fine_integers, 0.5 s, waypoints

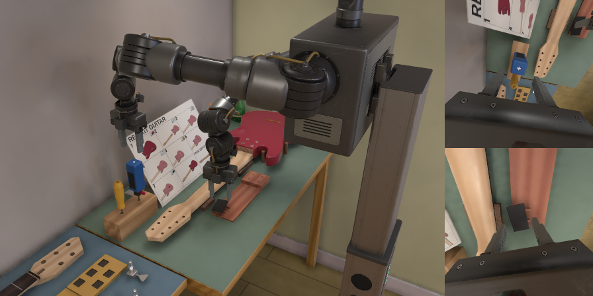R 405 42 69, 0 0 -100, -98 -21 0, 53. L 635 210 286, 0 0 -100, -100 2 0, 60. Base. Camera -228 1084 951, 45 -75 -49, -86 -51 -1
40545,4247,6898,-24385,19743,6,5253,63466,20968,28622,21988,-22436,72,5967,0,0,0

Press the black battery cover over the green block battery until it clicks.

40645,4440,3409,-24470,19641,14,5253,63462,20968,28623,21989,-22435,73,5967,2,-1,1
